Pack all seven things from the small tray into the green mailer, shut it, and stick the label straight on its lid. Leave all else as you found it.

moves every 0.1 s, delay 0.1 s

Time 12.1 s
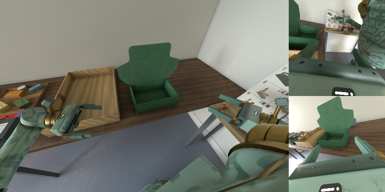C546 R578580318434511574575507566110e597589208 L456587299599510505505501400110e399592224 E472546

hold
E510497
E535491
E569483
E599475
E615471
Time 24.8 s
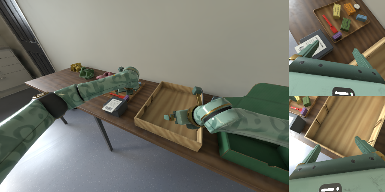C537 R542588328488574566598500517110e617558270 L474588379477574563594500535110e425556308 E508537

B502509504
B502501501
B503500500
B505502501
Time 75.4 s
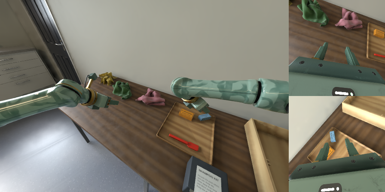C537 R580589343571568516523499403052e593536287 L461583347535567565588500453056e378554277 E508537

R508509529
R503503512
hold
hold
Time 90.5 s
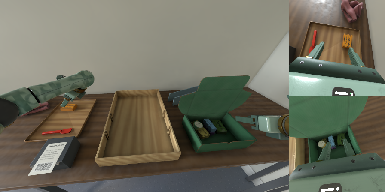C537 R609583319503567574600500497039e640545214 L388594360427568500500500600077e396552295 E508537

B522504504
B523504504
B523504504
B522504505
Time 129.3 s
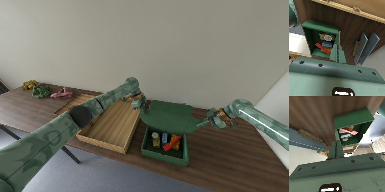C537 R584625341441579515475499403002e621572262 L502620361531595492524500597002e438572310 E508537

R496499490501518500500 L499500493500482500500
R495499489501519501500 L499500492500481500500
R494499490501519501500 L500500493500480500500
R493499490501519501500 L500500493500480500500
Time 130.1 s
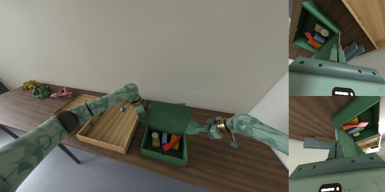C537 R581626334459579545428502430002e632569246 L502620356532594512470498595002e427576306 E508537

R490499492503518502500 L502501491501481500500
R489499493503518502500 L503501492501481500500
R489500493503518502500 L503502492502481499500
R488500494504518502500 L504502491502481499500
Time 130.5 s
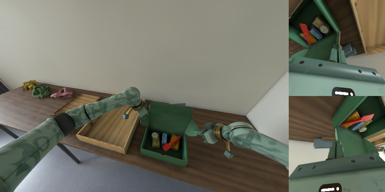C537 R577626331473578557412504453002e633570242 L503621352529593523445497583002e424577305 E508537

R487500495504517502500 L504502491502482499500
R487500495505517502500 L504503491503482499500
R487500495506517503500 L504503491504482498500
R487500496506517503500 L505504491504483498500
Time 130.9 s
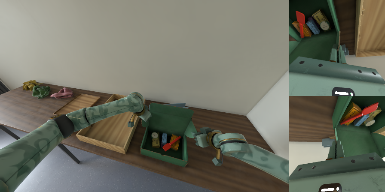C537 R573627328490574567402506479002e630577241 L504621349524591534424496564002e424579304 E508537

R487501497506517503500e485524504 L505504491504483497500
R487502497507516503500e483525504 L505504490505483497500
R487502496509515504500 L505505489506484497500
R487503495510515504500 L505507488507485496500
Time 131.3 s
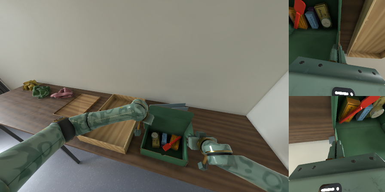C537 R569629326508567573400505506002e623587243 L506622346518587546409497542002e425582303 E508537

R487504495512514504500 L504509488509486495500
R487506495513513503500 L504510487510487495500
R488508494515510503500 L503512486512489495500
R490510492516506502500e486515488 L502514485514492495500
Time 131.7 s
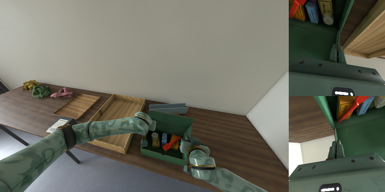C537 R565632324525555580404501529002e613601240 L507624341515578560402502521002e427588299 E508537

R491512491518503500500e492509488 L500516485516496495500
R492513491518500499500 L499518485518498496500
R493515491518498497500 L498520487518500497500
R494516492518496496500 L497520488518502499500
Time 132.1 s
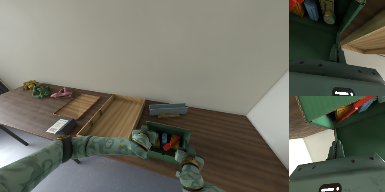C537 R564638321532531590406495535002e607607235 L506630336517560578401507515002e425596292 E508537

R496517492516493494500 L497520490517505502500
R498516493513491492500 L496519491516506504500
R498510495508492493500 L498514494511505504500
R496504498
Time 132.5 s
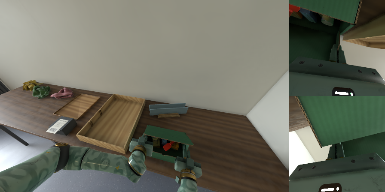C537 R564644318528506596404498528002e604610232 L504636332522538590403503523002e421600287 E508537

R496501499499496500500 L501504499
hold
hold
L501504500499500502512
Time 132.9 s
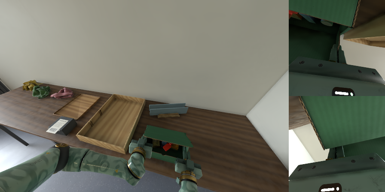C537 R564645318527505596404499527002e604610232 L504637331523537590403502523002e421601286 E508537

hold
hold
hold
L500499499500501501500
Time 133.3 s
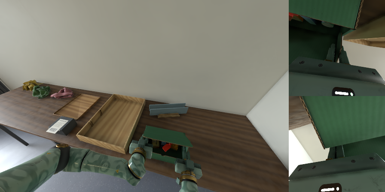C537 R563645318526506596403499526002e604609232 L504638331522538590403501523014e421601286 E508537

L497493485497505504500
L494486468492510507500e482492502
L497485464490513508500e483488505
L503490472489514509500e490486509
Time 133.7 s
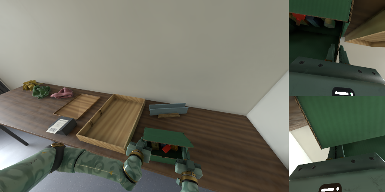C537 R563644317523507597403497523002e605609232 L503634323527546585405498532014e418599286 E508537

L508494480489514509500e496485512
L510496484488514509500
L510496485488515509500
R501501501 L510496485488515509500
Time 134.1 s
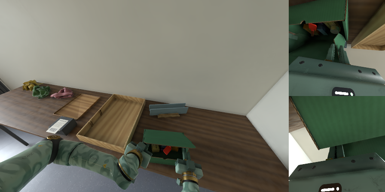C537 R563645317522507597403496522003e606608232 L505632315535562570414493550014e415594291 E508537

L510496486488515509500
L509496487488514509500
L509493486488514509500e510479518
L511489485489514509500e513477520
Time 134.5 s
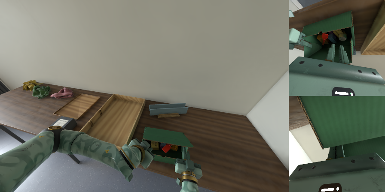C537 R563645318524506597403499524002e605609232 L509631309539577550427493568014e417587297 E508537

L514477484489512508500e519475522
L518463483490511507500e526470523
L521452483492509505500e531464523
L522449485494507504500
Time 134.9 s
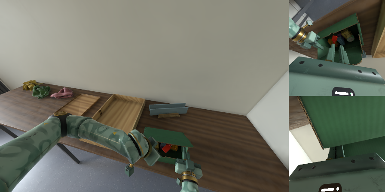C537 R563645318523506597403499524002e605609232 L515620303537587532441496581014e424577305 E508537

L525458496495505504500
L530471510496505504500
L532486523496504503500
L531499530497503501500
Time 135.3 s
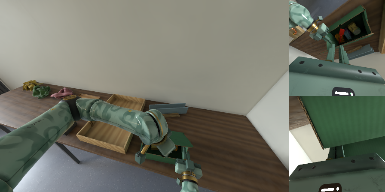C537 R563645318523506597403499524002e605609232 L526605303534591523448498585014e437563313 E508537

L523511524498502500500
L515518511
L506522497
L499524487501500499500
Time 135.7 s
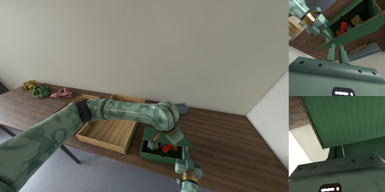C537 R563645318523506597403499524002e605609232 L535609310534592519450500587014e445565312 E508537

L496527486502500498500
L496531488502501497500
L497533494502500496500
L498533500503500494500
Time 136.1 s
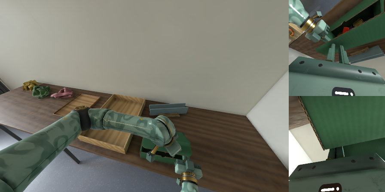C537 R563645317523504597403499524002e605609232 L535620306537590522450500587014e443573310 E508537

L499531505505500492500
L500527507505500491500
L501524509505500491500
L501520512504500492500
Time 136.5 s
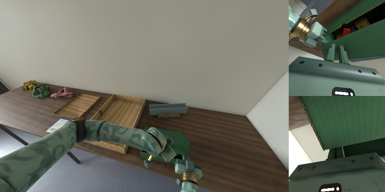C537 R563645318524506597403499524002e605609232 L535630308548583528450500587014e438583305 E508537

L500510507
L498500500499499502500
L498493494497499506500
L498490493496500507500
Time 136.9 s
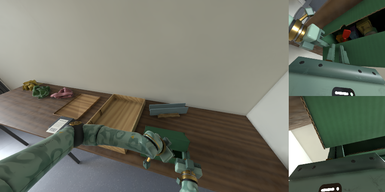C537 R563645318525507597403500525002e605609232 L535633309550581529450500587014e435587302 E508537

L498487493496500507500
L498485494497500506500
L499489496498500504500
L500495498499500502500
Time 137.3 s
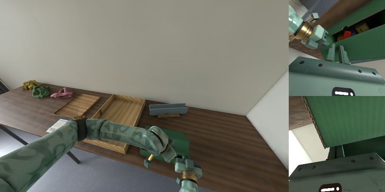C537 R563645318525507596403500525002e605609232 L534628306543587524450500587014e439582305 E508537

hold
hold
R499499499501499501540
R499499499501499501540
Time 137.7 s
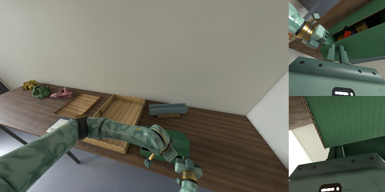C537 R563645318525507597403500525002e605609232 L534627306542588524450500587014e440581306 E508537

R499499499502499500540
R500500499501500500540
R500500500500500500540
R500500500500500500529
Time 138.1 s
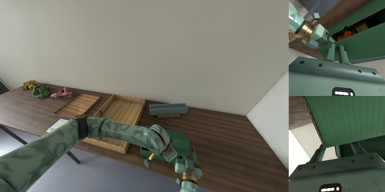C537 R563645318525506597403499525087e605609232 L534627306542588524450500587014e440581306 E508537

hold
hold
R500499498
R500498483499498501500
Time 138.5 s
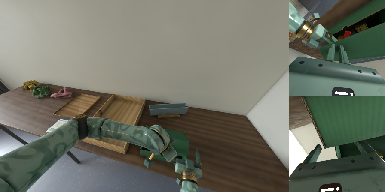C537 R563645318525506597403499525106e605609232 L534627306542588524450500587014e440581306 E508537

R502495464497495501500e521488482
R515492458493493502500e537474478
R531489464489492503500e548458480
R538487472487490504500
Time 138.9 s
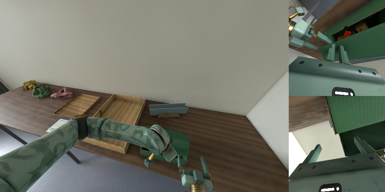C537 R567642305517514598402498517106e613604226 L534627306542588524450500587014e440581306 E508537

R537485478486489504500
R531482489486489504500
R523479500485489504500
R515477512485489504500
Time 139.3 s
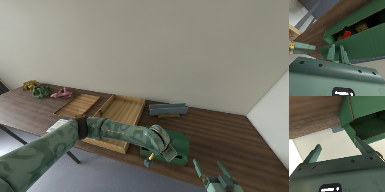C537 R581636297501534594400494503106e632580220 L534627306542588524450500587014e440581306 E508537

R509475520485488504500
R505474525485488504500
R504474525485488504500
R503476523487490504500
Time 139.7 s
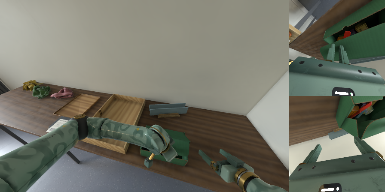C537 R585625306484553583401487490106e639560219 L534627306542588524450500587014e440581306 E508537

R502479521488491504500
R501482520489492503500
R498485521489491503500
R494489521488491503500
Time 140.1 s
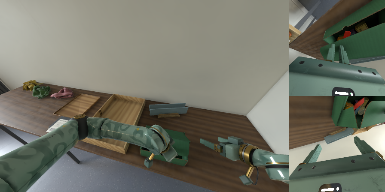C537 R586616315471565571404479481106e640554221 L534627306542588524450500587014e440581306 E508537

R487495523487490503500
R478502525485489504500
R468511526485489504500
R461518527485489504500
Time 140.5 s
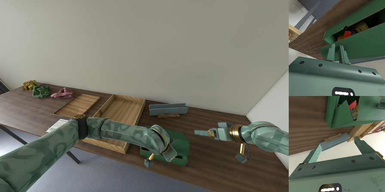C537 R579615326458574552409468472106e638557234 L534627306542588524450500587014e440581306 E508537

R459523526486490504500
R458524526487491504500
R459525526487491504500
R459524526487491503500
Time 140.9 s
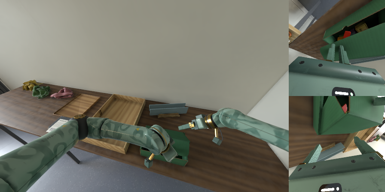C537 R562624337447579530416456467106e628565257 L534627306542588524450500587014e440581306 E508537

R460524526487491503500
R460523527487491503500
R466526522489492503500
R475529515493495502500
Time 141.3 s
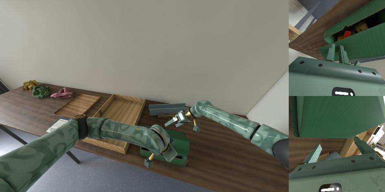C537 R545634348440579506424445465106e607572278 L534627306542588524450500587014e440581306 E508537

R486528502496498501500
R494520491
R498512489
hold
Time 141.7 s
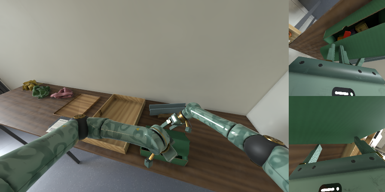C537 R539645348438579499426442465106e593578283 L534627306542588524450500587014e440581306 E508537

hold
R500501498 L499501500
R500501498501500500500 L498508502502499498500
R500502497503500499500 L497515504503498495500
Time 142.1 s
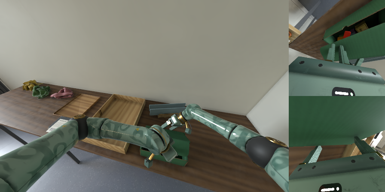C537 R539645347438579500426442465106e594579282 L534627306542588524450500587014e440581306 E508537

R500502498504500499500 L497518506504498493500
R500501498503500499500 L498517508504499493500
R500501498503500499500 L499515509504499494500
R500501498503500499500 L500514510504499494500
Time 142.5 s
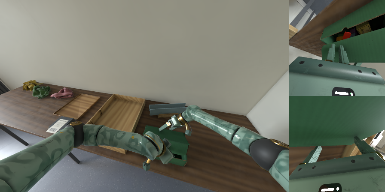C537 R539645347439579504426445462106e596579281 L534634308550582529449500586013e435587302 E508537

R500501498503500499500 L501514513505500493500
R500501498504500499500 L501514514505500493500
R500501497506500499500e510498495 L500512510
R499502496508501499500 L500509503
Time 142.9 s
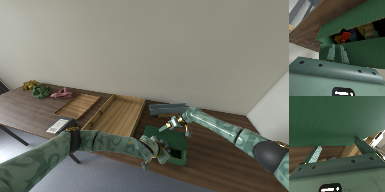C537 R539646347441580509425449458106e599579279 L534639312557575534449500586013e431591298 E508537

R499502496509500498500 L500507499
R499503495509500498500 L499507497
R499504495509500498500 L499506497
R499505495509500497500 L499505496
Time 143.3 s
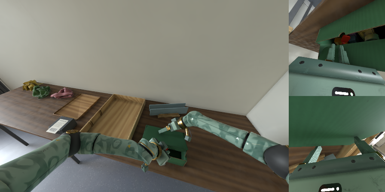C537 R539646346442579521423457453106e604579276 L534642311557575534449500586013e431593297 E508537

R500506494510499497500 L499504496
R500507494511499496500 L499504495
R500509494513499495500 L499504495
R499510494513499495500 L499503495
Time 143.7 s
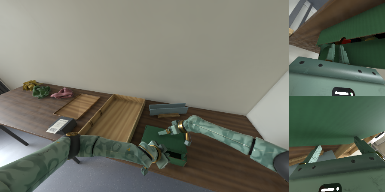C537 R538646345444576533422466447106e608580272 L534645309557575534448500586014e430595295 E508537

Re503502496 L498500493
R500508496500499497500 L498497491
R500507497497499498500
hold
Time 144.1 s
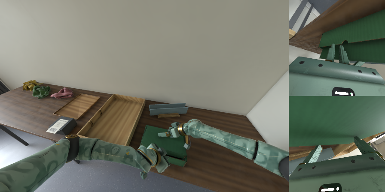C537 R538647345446574539422472444106e610581270 L533646306557575534448500586014e430597294 E508537

hold
hold
R500507497501500498500 L495487493
R500507496503500497500 L489477488500500501500
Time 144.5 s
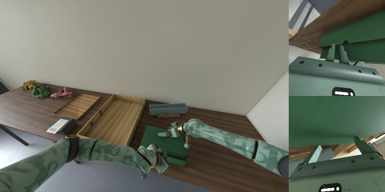C537 R538647345446575539422472444106e609580271 L533645306557575534448500586013e430597293 E508537

R500507496504500497500 L485476502498500505500
R499505497504500498500 L487483520496500507500
R500505498504500499500 L493497531496500506500
R500504498503500499500 L500510531
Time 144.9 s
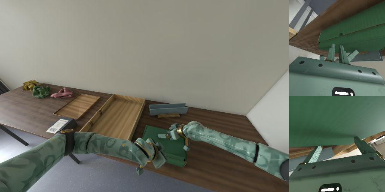C537 R538648344448573544421478443106e610582269 L527637309552580532448500586014e427592297 E508537

R500499498502500498500 L502518519499500501500
R500493499502500499500 L501520507
R501484502 L499521499
R502478504 L499521498
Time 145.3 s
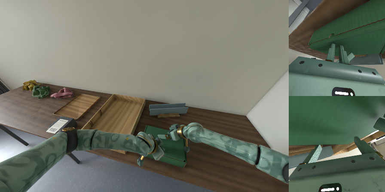C537 R538646344449572546421481442106e611583268 L528644315550581530449500586014e428591298 E508537

R501484503 L499514498
hold
R500500500
hold
hold
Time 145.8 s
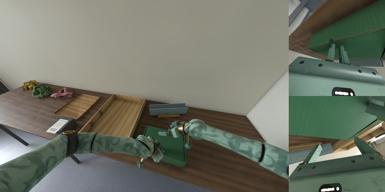C537 R538641345449572546421481442106e612580268 L528648315551580531448500586014e428593296 E508537

hold
R500481500500500499460 L499483499499500501517e500490508
R504464500500500499460 L496464499500500501500e495482513
R522467502502500496460 L477466501505501502500e478482507
R541483502503500494460 L455484501509502504500e459488495
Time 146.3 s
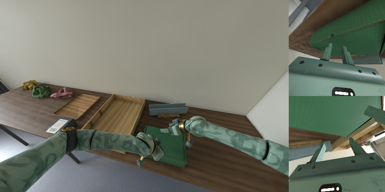C537 R539634345449573546421482442066e614576268 L527641315550581531448499586031e427590298 E508537

R552491503503500492460 L442495502512502504500e449490487
R554493503503500492475 L440497503512502505500
R553493503503500492500 L441497503512503505500
R551493504503500492500 L440497503512503506500
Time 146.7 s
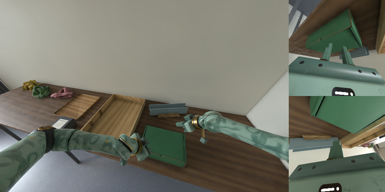C537 R558628346457575550419492441000e623569262 L506637316547578541451484586031e409585294 E508537

R533495502 L440497502512502506500
L441497503512502506500
R500500500500500499500 L441497503512502506500e458474468
L440497503512502506500e461471465
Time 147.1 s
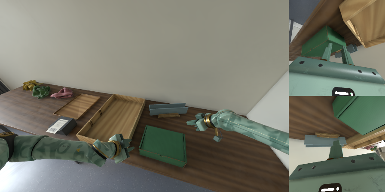C537 R572626347462577551419499441000e627566258 L482636317542574553456465583031e388577282 E508537

L440496502512501506500e465470463
L441497502511501507500
L441496503511501507500
L441497503511501507500
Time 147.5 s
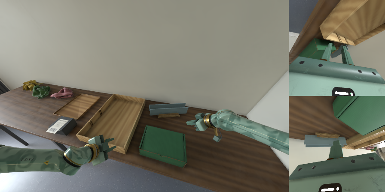C537 R572626347462577551419500441000e627566258 L457634318537567564462448577031e373565267 E508537

L440496502511501508500
L441496502511501508500
L441495503511500508500
L441496503511500508500
